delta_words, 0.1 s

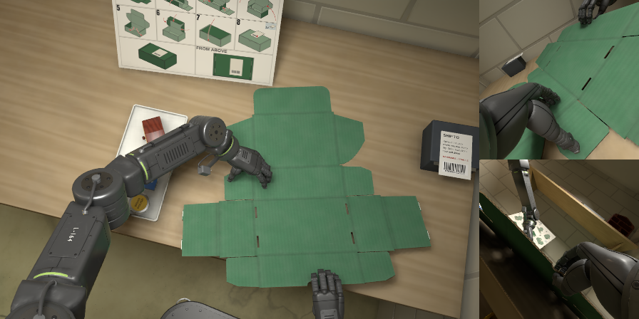R 174 1142 99, 0 67 74, -12 -74 66, 3, tips 14 37 99, 18 51 103, 4 55 103, -10 56 102, -23 58 92. L 23 1207 347, 0 97 -24, -99 5 16, 76, tips 12 5 105, 18 -84 106, 3 -83 105, -10 -84 102, -24 -84 88. Base. Camera 2043, 0 95 32, 100 0 0

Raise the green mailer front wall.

R up 42 away 24 tipnear 9 close 3t502512494i499492497m500497499r500500500l500500500 L left 1 down 5 tipaway 0 open 1t498499500i500501500m498495501r500500500l500499500 B500500500
